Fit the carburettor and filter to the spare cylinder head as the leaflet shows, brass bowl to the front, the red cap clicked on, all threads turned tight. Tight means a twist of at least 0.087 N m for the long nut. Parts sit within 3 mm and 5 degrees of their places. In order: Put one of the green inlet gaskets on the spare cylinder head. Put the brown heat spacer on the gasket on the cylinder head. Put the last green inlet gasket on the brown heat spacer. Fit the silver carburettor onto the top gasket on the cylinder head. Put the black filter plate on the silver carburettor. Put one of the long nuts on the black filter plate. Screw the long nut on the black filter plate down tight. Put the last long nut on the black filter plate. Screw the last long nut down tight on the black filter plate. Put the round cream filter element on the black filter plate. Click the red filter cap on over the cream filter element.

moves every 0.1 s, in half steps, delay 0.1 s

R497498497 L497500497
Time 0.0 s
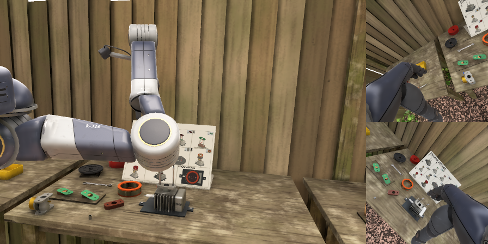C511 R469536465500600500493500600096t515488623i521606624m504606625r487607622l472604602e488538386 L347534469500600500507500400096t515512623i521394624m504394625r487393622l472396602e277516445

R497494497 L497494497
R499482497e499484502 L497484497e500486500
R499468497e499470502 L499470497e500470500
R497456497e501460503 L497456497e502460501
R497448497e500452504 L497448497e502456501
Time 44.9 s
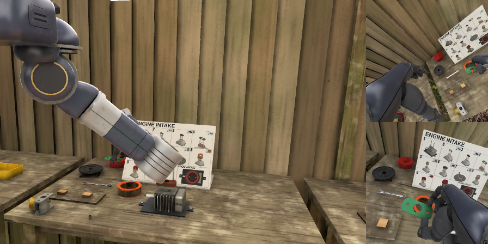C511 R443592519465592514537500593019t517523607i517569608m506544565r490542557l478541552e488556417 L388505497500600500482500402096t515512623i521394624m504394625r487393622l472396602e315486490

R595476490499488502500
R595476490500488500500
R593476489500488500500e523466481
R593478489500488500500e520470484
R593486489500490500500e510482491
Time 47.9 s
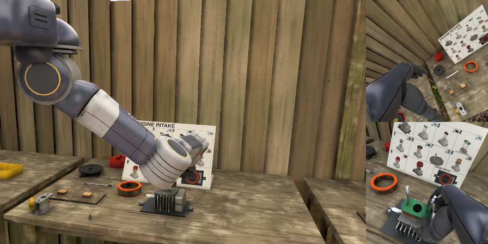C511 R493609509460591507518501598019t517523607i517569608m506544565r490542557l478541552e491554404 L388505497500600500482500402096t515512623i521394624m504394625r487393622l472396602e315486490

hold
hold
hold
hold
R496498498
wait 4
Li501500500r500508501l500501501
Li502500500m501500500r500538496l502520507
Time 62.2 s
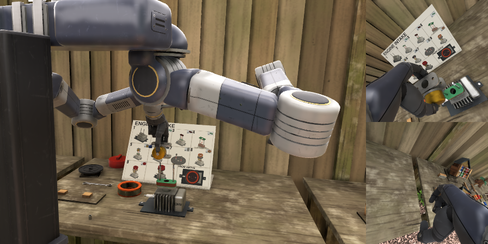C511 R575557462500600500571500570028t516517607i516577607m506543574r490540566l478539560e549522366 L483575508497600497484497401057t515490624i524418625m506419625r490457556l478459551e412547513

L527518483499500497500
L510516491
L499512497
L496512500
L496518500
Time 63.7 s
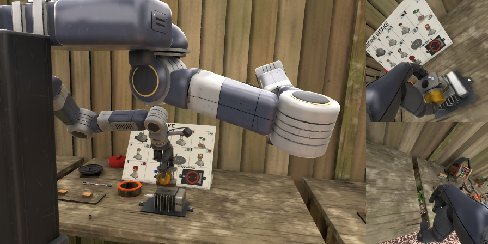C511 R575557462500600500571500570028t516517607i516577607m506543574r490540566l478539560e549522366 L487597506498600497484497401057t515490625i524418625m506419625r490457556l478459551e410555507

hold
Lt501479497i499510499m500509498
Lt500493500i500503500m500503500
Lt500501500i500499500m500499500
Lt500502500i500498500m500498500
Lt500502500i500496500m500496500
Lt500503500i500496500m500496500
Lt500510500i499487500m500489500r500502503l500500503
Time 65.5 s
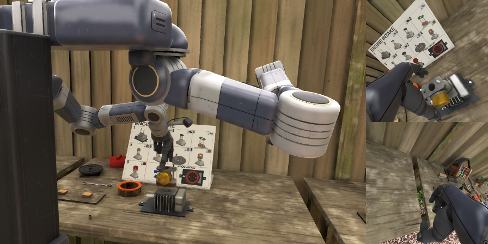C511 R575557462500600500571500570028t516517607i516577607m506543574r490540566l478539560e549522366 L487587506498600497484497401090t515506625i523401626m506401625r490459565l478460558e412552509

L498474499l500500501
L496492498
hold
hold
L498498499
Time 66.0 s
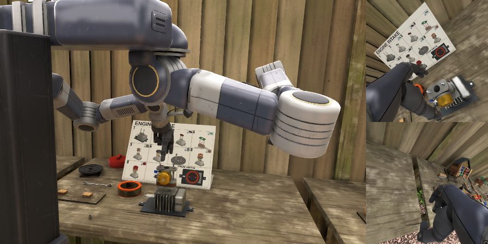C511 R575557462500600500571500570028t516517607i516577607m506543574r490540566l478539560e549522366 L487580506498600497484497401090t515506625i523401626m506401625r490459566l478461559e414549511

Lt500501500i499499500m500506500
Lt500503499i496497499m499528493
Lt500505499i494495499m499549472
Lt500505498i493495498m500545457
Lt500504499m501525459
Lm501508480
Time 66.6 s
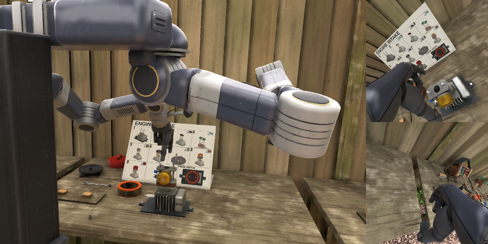C511 R575557462500600500571500570028t516517607i516577607m506543574r490540566l478539560e549522366 L487580506498600497484497401071t515511623i516395624m506455584r490459566l478461559e414549511

Lm500502493
Lm500500496
hold
hold
hold
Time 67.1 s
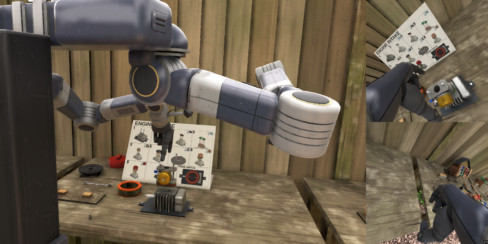C511 R575557462500600500571500570028t516517607i516577607m506543574r490540566l478539560e549522366 L487580506498600497484497401072t515512623i515394624m506456574r490459566l478461559e414549511

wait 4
L476506516500494500500t500498500i500504501
L455514535500488500500t500490501i500516501
L435520551500482500500t500487501i500517497e439514507
L422522561500480500500t500487499i500514493e426514506
L416524565500478500500t500488493i500509489e422516500
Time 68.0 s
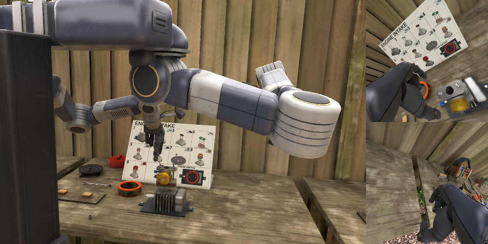C511 R575557462500600501571500570028t516517607i516577607m506543574r490540566l478539560e549522366 L477584515499600497494497400052t515501624i515412623m506456574r490459566l478461559e405551512

L416524565502478501500t501487485i500504492e422516494
L418524565503478499500i500504492e427512489
L418526565502478501500t500493498i500505497e430510486
L418524565500478500500t500489502i502514494m500500497r500500498l501500498e435508484
L418524565500478500500t499500499i500499500m501500500r500501501l501500500e441506482
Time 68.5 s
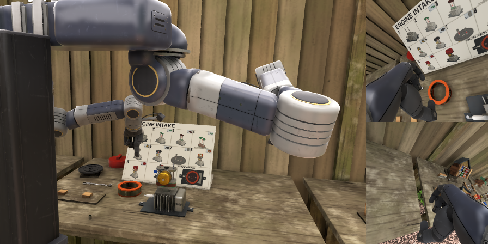C511 R575557462500600501571500570028t516517607i516577607m506543574r490540566l478539560e549522366 L452592536500600497518497402028t516483614i516424610m506456574r490459565l478461559e380556508

L418524565502478501500t500503495i500496500m500500501e447504482
L418526565502478501500i499493501r500500501e451502482
L418526565503478499500e458502482
L418524565503476499500e464500483
L418524565502476501500e471498486
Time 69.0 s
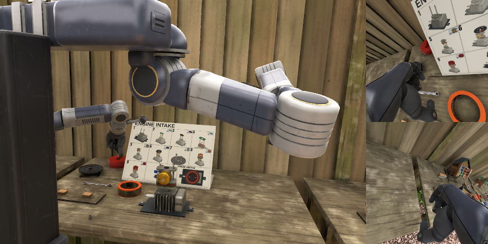C511 R575557462500600500571500570028t516517607i516577607m506543574r490540566l478539560e549522366 L430599555501600498539498408032t516486609i515420610m506456575r490460566l479461559e367557503

L418524565500478500500e478496491
L419524564500478500500e481496494
L421524564502478501500e487494499
L420524566502478501500e492492503
L418524565502478501500e497490507
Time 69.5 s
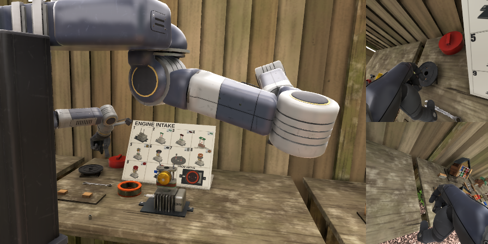C511 R575557462500600500571500570028t516517607i516577607m506543574r490540566l478539560e549523366 L408606574501600498557498418033t516486609i515420610m506456575r490460566l479461559e362555502

L419524564503478499500e502488512
L421524564503478499500e508486516
L421524564502478501500e517484522
L425524560502480501500e521482526
L448532541502486501500
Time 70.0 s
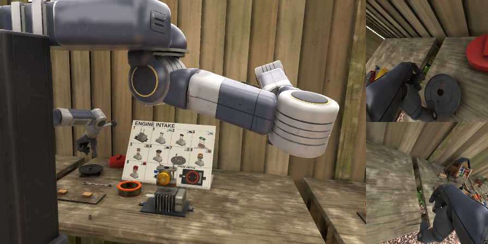C511 R575557462500600500571500570028t516517607i516577607m506543574r490540566l478539560e549522366 L386614592501600499573498432033t516486609i515420610m506456575r490460566l479461559e364551507

L474540520502492501500
L491526505
L498506499
hold
hold
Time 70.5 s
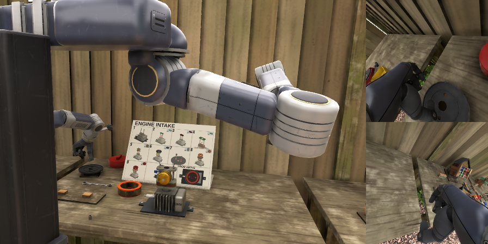C511 R575557462500600500571500570028t516517607i516577607m506543574r490540566l478539560e549522366 L383619595501600500576499435033t516486609i515420610m506456575r490460566l479461559e368551508

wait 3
L500498500
hold
L501498498
hold
hold
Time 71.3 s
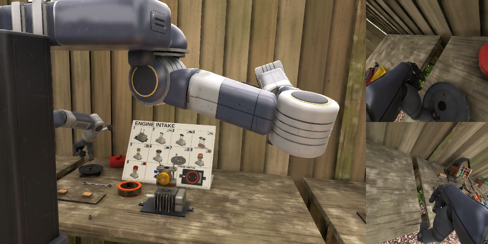C511 R575557462500600500571500570028t516517607i516577607m506543574r490540566l478539560e549522366 L383619595501600500576499435033t516486609i515420610m506456575r490460566l479461559e368551508

L501520498502500501500
L501538498
L501538498
L499530497
L499526497
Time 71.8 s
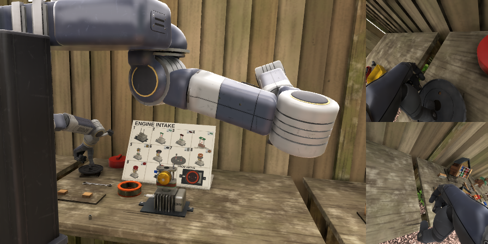C511 R575557462500600500571500570028t516517607i516577607m506543574r490540566l478539560e549522366 L384627595500600500576500435033t516486609i515420610m506456575r490460566l479461559e372553508

L499522497
L499512497
hold
hold
Lt501496498i501504498
Lt501495498i501505498
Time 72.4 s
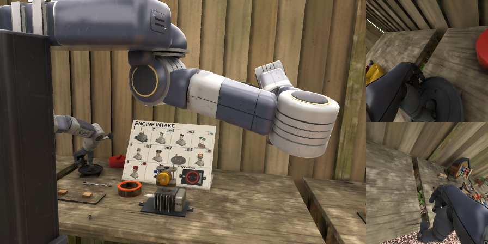C511 R575557462500600500571500570028t516517607i516577607m506543574r490540566l478539560e549522366 L384630595501600500576500435032t516485608i516421609m506456575r490460566l479461559e373554508

hold
Lt500497499i500501499
Lt500496499i501504499m500500499
Lt500493498i501508497m500500497r500500497l500500498
Lt500490498i501511497
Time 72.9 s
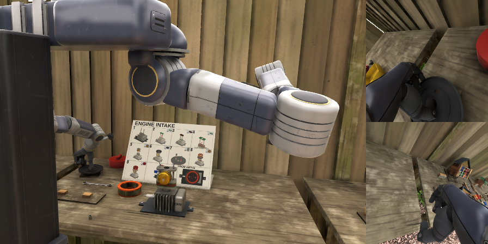C511 R575557462500600500571500570028t516517607i516577607m506543574r490540566l478539560e549522366 L384631595500600500576500435027t516482607i516424608m506456574r490460566l479461559e373554508

L499492497i501510497m500500497r500500497l500500497
L498484499m501500497r500500497
L498480499t501490497m501500497l501499498
L501476498m500500497r500500497l501499498
L499462497
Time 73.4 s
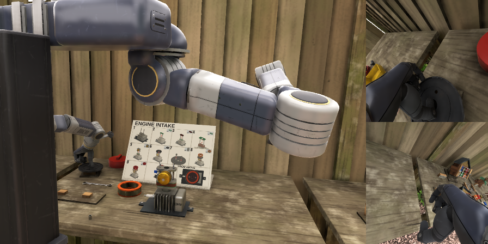C511 R575557462500600500571500570028t516517607i516577607m506543574r490540566l478539560e549522366 L384627595500600500576500435026t517481607i516425607m507456569r490460561l479460555e371553508

L498448499m500500497r500499497l500500498e481484505
L498448499e482482507
L499458497499500502500m500500497r500499497l500500498
L499476497
Lm500499498r500499498l500499498
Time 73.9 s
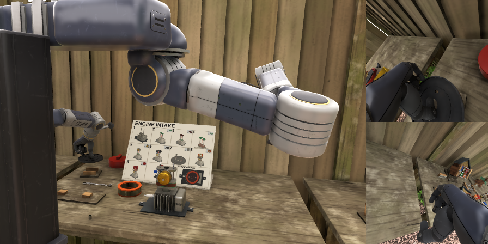C511 R575557462500600500571500570028t516517607i516577607m506543574r490540566l478539560e549522366 L383616595499600500576501435026t517481607i516425607m506456565r490459557l479459552e367550508

hold
hold
L520488483501510498500t500490497m500500499r499499499
L544474467501520498500
L561462454500528500500e477506484
L573456446497534501500e478504486
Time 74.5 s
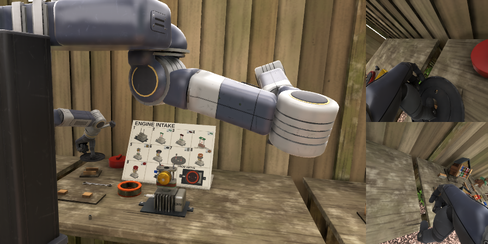C511 R575557462500600500571500570028t516517607i516577607m506543574r490540566l478539560e549522366 L388613592500600501571500429026t517481607i516425607m506455563r490458556l478458551e364552506

L579456442497536501500e483504489
L581456441498536499500e489502491
L581458441498536499500e495498496
L581462441498538499500e499498502
L581466441498538499500e504498506
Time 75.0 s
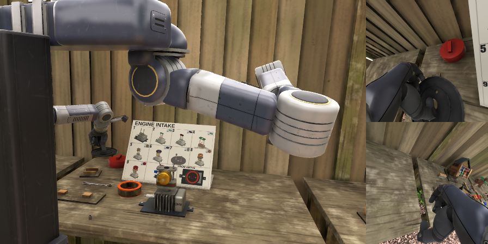C511 R575557462500600500571500570028t516517607i516577607m506543574r490540566l478539560e549522366 L410601576499600500543500410026t517481607i516425607m506455563r490458556l478458551e359553503

L581470441498538499500e511496511
L583474442498538499500e516494513
L582478439498536499500e522494516
L582480439500536500500e525494517
L581482441500538500500e528492521
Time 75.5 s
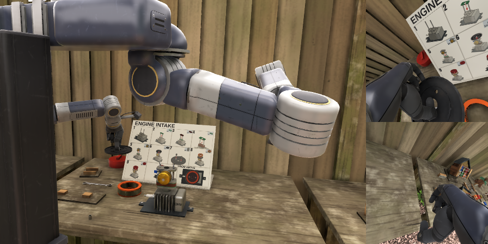C511 R575557462500600500571500570028t516517607i516577607m506543574r490540566l478539560e549522366 L436593558499600499504499400026t517481607i516425607m506455563r490458556l478458551e364551506

L581482441498538499500
L581482441497538501500
L581480441500538500500e544488525
L581482441500536500500e546486526
L579482440498536499500e551486524
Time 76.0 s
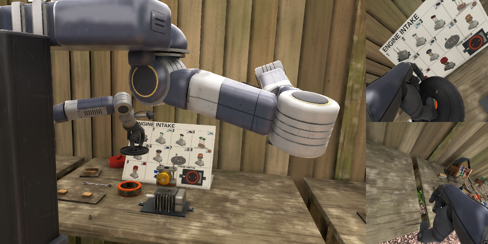C511 R575557462500600500571500570028t516517607i516577607m506543574r490540566l478539560e549523366 L459588541498600500468499405026t517481607i516425607m506455563r490458556l478458551e375549513

L581480441498538499500e554486521
L581482441500538500500e559484518
L579486440500536500500e563484516
L579496440500536500500e561490510
L576508443500536500500e559494503
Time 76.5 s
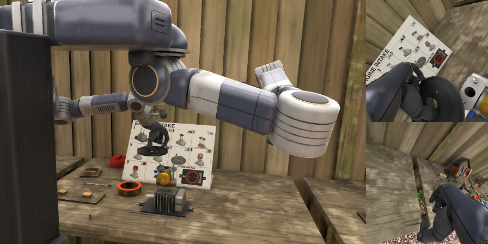C511 R575557462500600500571500570028t516517607i516577607m506543574r490540566l478539560e549522366 L480584526496600500440498420026t517481607i516425607m506455563r490458556l478458551e388545517

L557520457498528499500e544500499
L536526472499518497500
L514516486501508498500
hold
L496500500
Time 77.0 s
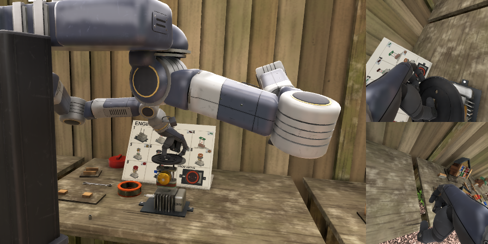C511 R575557462500600500571500570028t516517607i516577607m506543574r490540566l478539560e549522366 L494589516496600501423497436026t517481607i516425607m506455563r490458556l478458551e399545517

hold
hold
hold
L496498498
hold
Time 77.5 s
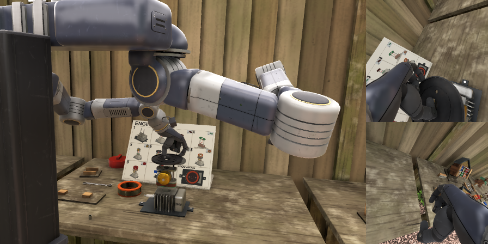C511 R575557462500600500571500570028t516517607i516577607m506543574r490540566l478539560e549522366 L494589516496600501423498436026t517481607i516425607m506455563r490458556l478458551e399545517

hold
L494508498
L493518495
L495518496
L498512499
L498514499
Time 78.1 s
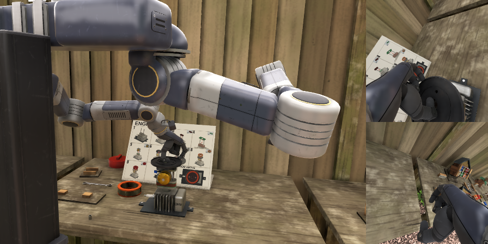C511 R575557462500600500571500570028t516517607i516577607m506543574r490540566l478539560e549522366 L494592516496600500423498436026t517481607i516425607m506455563r490458556l478458551e398547516

L496518500
L496522500
L495528502
hold
L492522503
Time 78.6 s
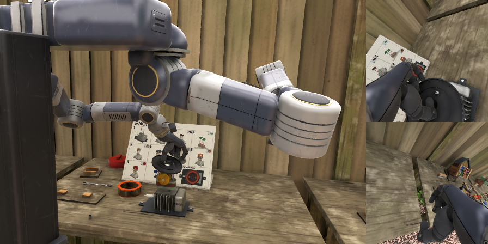C511 R575557461500600501571499570028t516517607i516577607m506543574r490540566l478539560e549522366 L494593515496600500423497436026t516481607i516425607m506455563r490458556l478458551e399548515

hold
hold
L493516501
L494508500501500498500
L494502500
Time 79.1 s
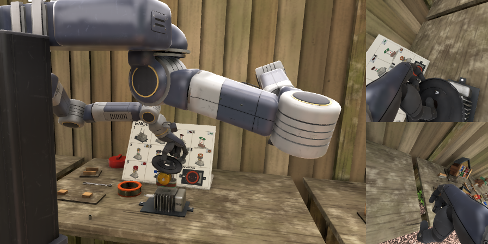C511 R575557461500600501571500570028t516517607i516577607m506543574r490540566l478539560e549523366 L494594515495600499424495436026t516481607i516425608m506455563r490458556l478458551e399548515

L496494498501500498500e497494503
hold
hold
hold
hold
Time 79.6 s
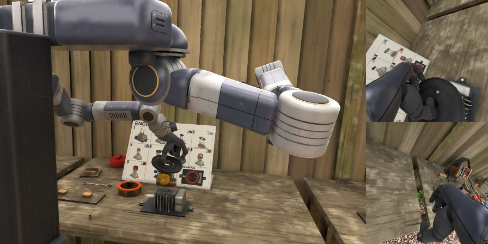C511 R575557462500600500571500570028t516517607i516577607m506543574r490540566l478539560e549522366 L494593515495600499424496436026t517481607i516425607m506455563r490458556l478458551e399547516

L496496498497502497500
L496496500494502493500
L496496500493504491500
L496494500489504489500
L496492500488504486500
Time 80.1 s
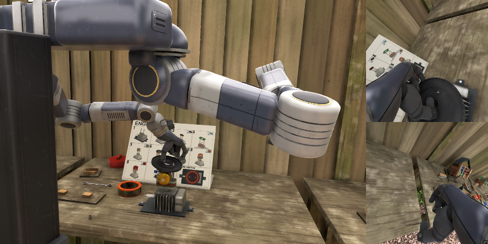C511 R575557462500600500571500570028t516517607i516577607m506543574r490540566l478539560e549522366 L494592515501600493422497438026t517481607i516425607m506455563r490458556l478458551e394549515

L496492500486506486500
L496494500486506486500
L496494500488504486500
L496496500491504490500
L498496499492502492500
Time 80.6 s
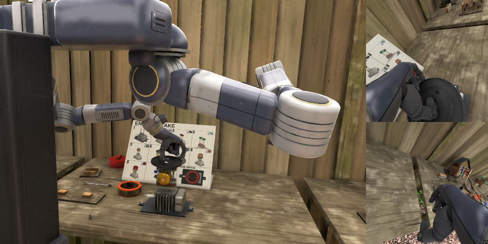C511 R575557462500600500571500570028t516517607i516577607m506543574r490540566l478539560e549522366 L494591515513598482419500442026t517481607i516425607m506455563r490458556l478458551e388552512

hold
L496498498499500497500
hold
hold
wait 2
L501500498501500503500
